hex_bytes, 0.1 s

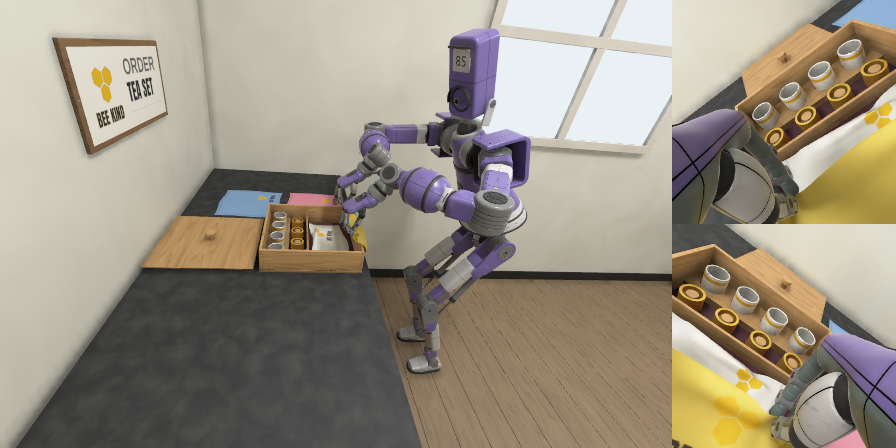R 84 516 1080, 0 100 0, -100 0 -9, 0, tips 14 42 123, 21 54 125, 3 52 125, -13 48 122. L 102 517 900, 0 100 0, 100 0 10, 0, tips 15 -42 123, 21 -54 125, 4 -53 124, -13 -49 122. Base. Camera 648, 5 49 87, 100 -10 0

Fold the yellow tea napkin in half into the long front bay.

7FF87583E800800800FFF8008008008008008008008008008008008007FE789843800800800FFF800800800800800800800800800800800800800800800
